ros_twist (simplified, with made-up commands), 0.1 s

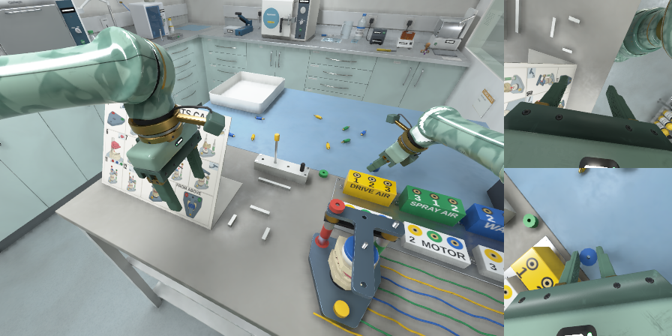R 663 -398 54, 34 26 -91, 62 -78 1, 31. L 412 120 220, 0 -10 -99, -94 33 -3, 72. Base. Head 0 42. Camera 139 -1 514, 74 0 -67, 0 -100 0

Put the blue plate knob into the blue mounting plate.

right_twist: {linear: {x: -0.175, y: 0.111, z: 0.171}, angular: {x: -0.20, y: 0.10, z: 0.76}}
right_gripper: {position: 0.021}
left_twist: {linear: {x: -0.097, y: -0.272, z: -0.069}, angular: {x: -1.13, y: 0.18, z: 0.38}}
left_gripper: {position: 0.089}
cmd_vel: {linear: {x: 0.000, y: 0.000}, angular: {z: 0.00}}
head: {pan: 0.00, tilt: 0.00}
